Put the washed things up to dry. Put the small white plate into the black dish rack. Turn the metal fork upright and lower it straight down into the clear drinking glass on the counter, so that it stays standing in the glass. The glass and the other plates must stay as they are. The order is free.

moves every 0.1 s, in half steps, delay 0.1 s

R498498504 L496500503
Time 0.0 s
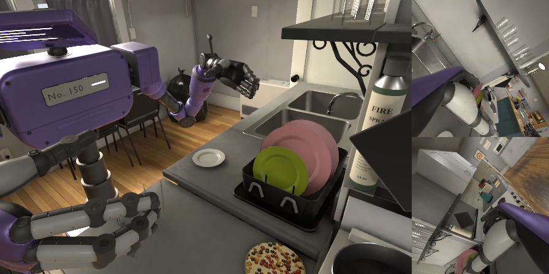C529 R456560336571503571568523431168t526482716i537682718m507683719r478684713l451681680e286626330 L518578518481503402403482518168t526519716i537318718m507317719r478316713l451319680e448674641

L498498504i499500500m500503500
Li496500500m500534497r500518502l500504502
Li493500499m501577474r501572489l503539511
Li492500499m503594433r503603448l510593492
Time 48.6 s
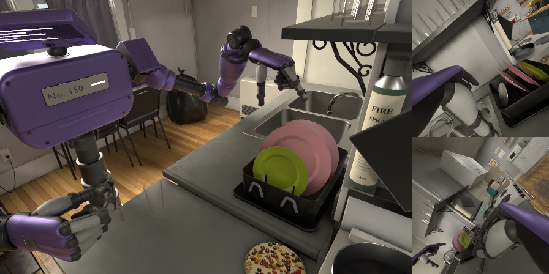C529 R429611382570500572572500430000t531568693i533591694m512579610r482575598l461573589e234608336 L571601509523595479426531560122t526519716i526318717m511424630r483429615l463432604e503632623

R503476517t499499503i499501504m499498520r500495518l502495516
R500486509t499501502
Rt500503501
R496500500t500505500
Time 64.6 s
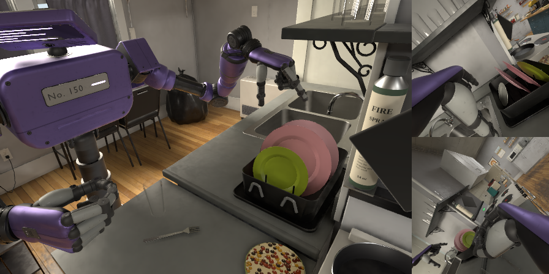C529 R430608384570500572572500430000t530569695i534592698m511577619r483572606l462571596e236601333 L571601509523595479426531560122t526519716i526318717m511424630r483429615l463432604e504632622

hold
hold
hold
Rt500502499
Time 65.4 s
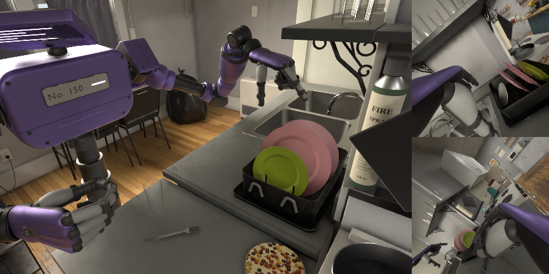C529 R430608384570500572572500430000t530569695i534592698m511577619r483572606l462571596e236601333 L571601509523595479426531560122t526519716i526318717m511424630r483429615l463432604e504632622

hold
hold
hold
hold
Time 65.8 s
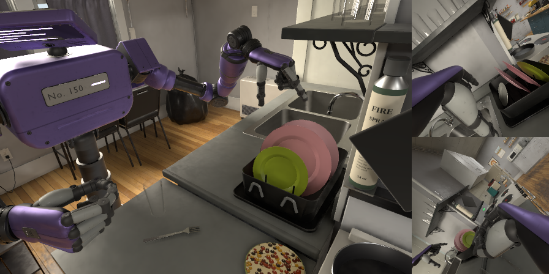C529 R430608384570500572572500430000t530569696i534592698m511577619r483572606l462571596e236601333 L571601509523595479426531560122t526519716i526318717m511424630r483429615l463432604e504632622

hold
hold
hold
hold
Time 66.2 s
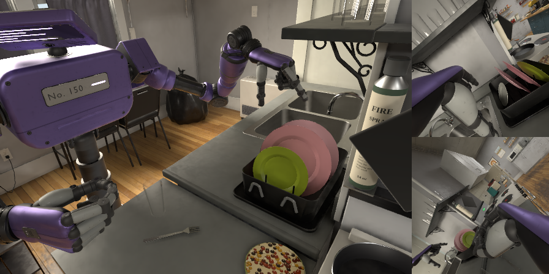C529 R430608384570500572572500430000t530569696i534592698m511577619r483572606l462571596e236601333 L571601509523595479426531560122t526519716i526318717m511424630r483429615l463432604e504632622

Rt500501499
hold
hold
hold
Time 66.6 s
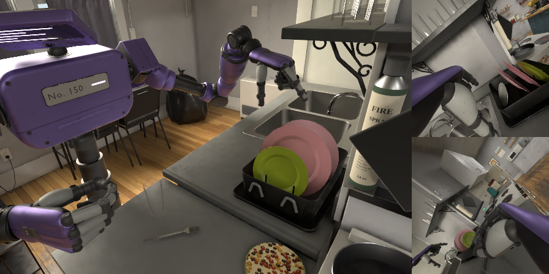C529 R430608384570500572572500430000t530569695i534592698m511577619r483572606l462571596e236601333 L571601509523595479426531560122t526519716i526318717m511424630r483429615l463432604e504632622

hold
hold
hold
hold
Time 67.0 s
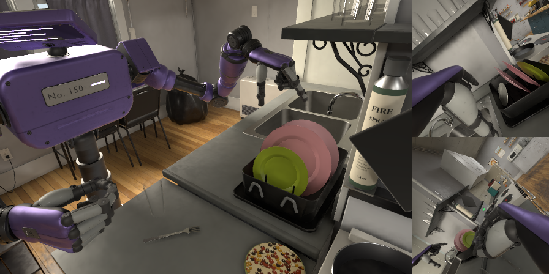C529 R430608384570500572572500430000t530569695i534591698m511577619r483572606l462571596e236601333 L571601509523595479426531560122t526519716i526318717m511424630r483429615l463432604e504632622

hold
hold
hold
hold
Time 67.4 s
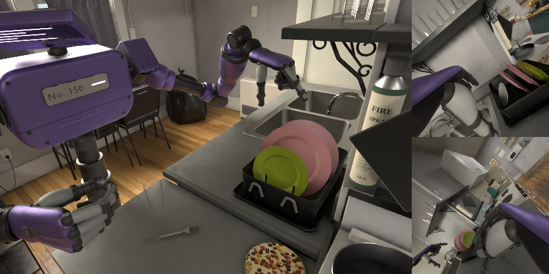C529 R430608384570500572572500430000t530569695i534591698m511577619r483572606l462571596e236601333 L571601509523595479426531560122t526519716i526318717m511424630r483429615l463432604e504632622

hold
hold
hold
hold
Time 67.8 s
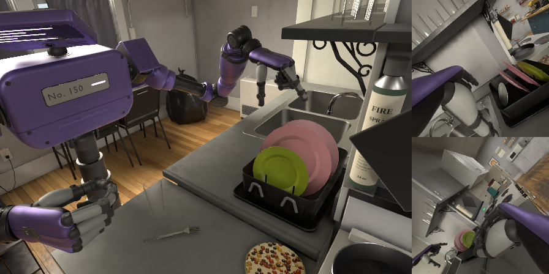C529 R430608384570500572572500430000t530569695i534591698m511577619r483572606l462571596e236601333 L571601509523595479426531560122t526519716i526318717m511424630r483429615l463432604e504632622

hold
hold
hold
hold
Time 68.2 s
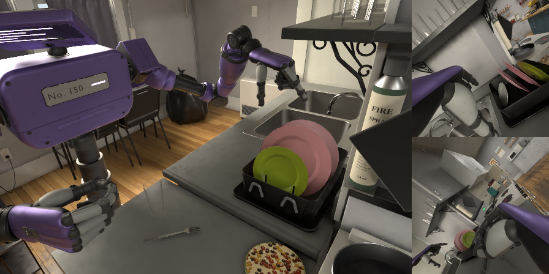C529 R430608384570500572572500430000t530569695i534591698m511577619r483572606l462571596e236601333 L571601509523595479426531560122t526519716i526318717m511424630r483429615l463432604e504632622

hold
hold
hold
hold
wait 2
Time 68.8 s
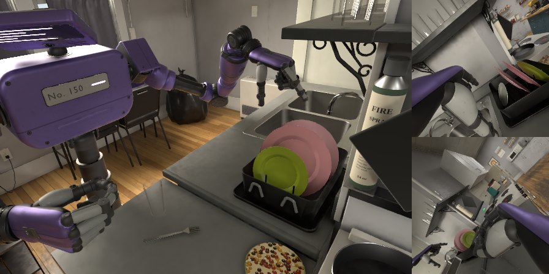C529 R430608384570500572572500430000t530569695i534591698m511577619r483572606l462571596e236601333 L571601509523595479426531560122t526519716i526318717m511424630r483429615l463432604e504632622

hold
hold
hold
hold
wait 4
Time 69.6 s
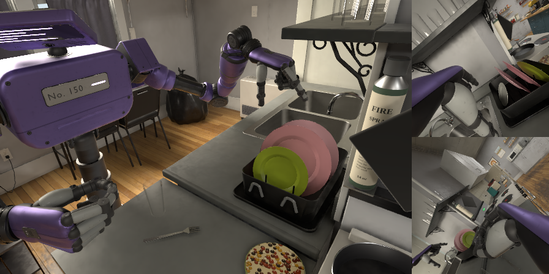C529 R430608384570500572572500430000t530569695i534591698m511577619r483572606l462571596e236601333 L571601509523595479426531560122t526519716i526318717m511424630r483429615l463432604e504632622

hold
R502500501493496501500i500499500
R507500499485494504500t500495500i500506500m500500503r500499503l501499502
R510500498482492504500t499486501i498517500m499500508r500498505l500499503
R508502497482492504500t499481501i498519500m499500510r500499509
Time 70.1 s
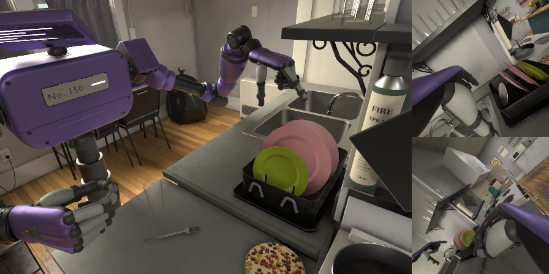C529 R431608384568504573574497432000t530568695i534593698m512577620r483572607l462570596e237600332 L571601509523595479427531560122t526519716i526318717m511424630r483429615l463432604e503632622

R506504496484494505500i497517500r500498505l500500503
R506502496482494504500t500492501m500500503r500500504l501500503 L497498501
R509500496482494504500t500498500i498504500l501500503
R508502497482494504500l501500503
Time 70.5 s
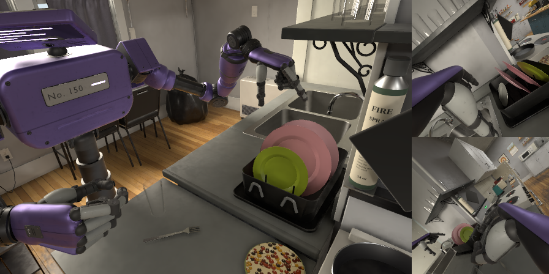C529 R433610384563515576578491438020t529549696i531614698m511576630r483570615l462570601e241594330 L571601509523595479427531560122t526519716i526318717m511424630r483429615l463432604e503632623

R508502497482494504500i499500500l500499502
R508502497482494504500i499500500l500499502
R509500500481494506500
R509500500481494506500
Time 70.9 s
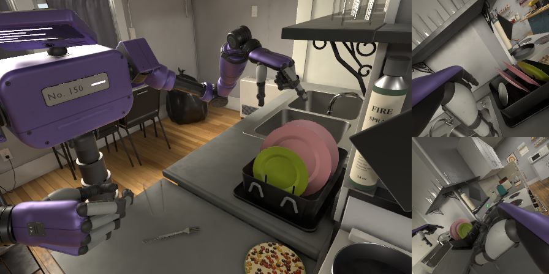C529 R435611383558526577581486443020t528549696i530615698m511576630r483570616l462569604e245587327 L571601509523595479427531560122t526519716i526318717m511424630r483429615l463432604e503632622

R512500499477492506500l501500500e548472484
R521504499467486508500
R527508500459482511500
R533504501452480512500e585468478
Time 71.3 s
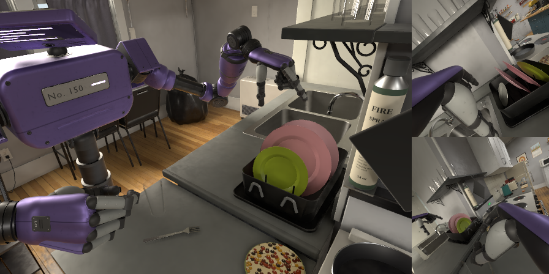C529 R438614383551542575586481453020t529549696i529615698m511576630r483570616l463569604e251579325 L571601509523595479427531560122t526519716i526318717m511424630r483429615l463432604e503632623

R532508503449480512500e595462480
R532508503447480512500
R535508506447480512500
R536514509446484513500
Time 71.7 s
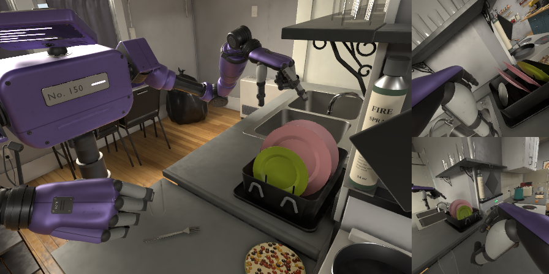C529 R444618382534570563594476476020t529549696i529615698m511576630r483570616l463569604e267571321 L571601509523595479427531560122t526519716i526318717m511424630r483429615l463432604e503632623

R538518513446486513500
R540522518445492515500e624428506
R543530522446500518500e633420515
R543538526451514518500
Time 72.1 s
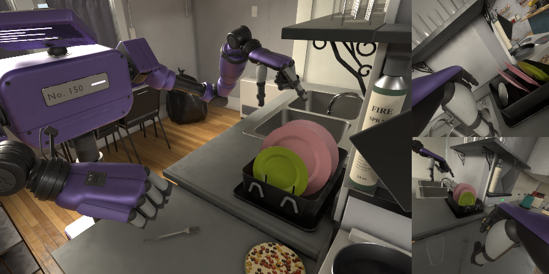C529 R452624382518592534598483495020t529549696i529615698m511576630r483570616l463569604e288557321 L571601509523595479426531560122t526519716i526318717m511424630r483429615l463432604e503632623

R542544528459526515500e646454531
R537544530470538512500e640478532
R532544530479546507500e638492538
R526544529487552504500
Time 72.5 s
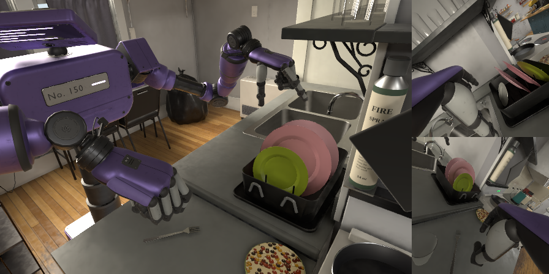C529 R461633384507600505598494480020t529549696i529615698m511576630r483570616l463569604e315545326 L571601509523595479426531560122t526519716i526318717m511424630r483429615l463432604e503632622

R521542529494554504500
R520540528496554503500
R518542527498552504500
R518542527498552504500
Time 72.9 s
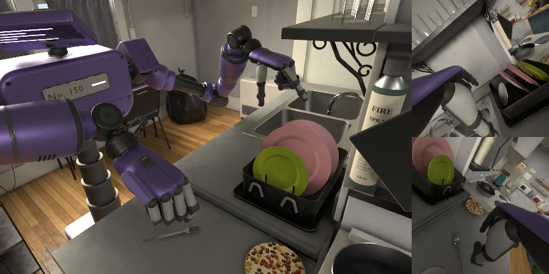C529 R466642388506600498581494442020t529549696i529615698m511576630r483570616l463569604e338544335 L571601509523595479426531560122t526519716i526318717m511424630r483429615l463432604e504632622

R518542527498552504500
R518542527498552504500
R518542527498552504500
R515536523498546504500
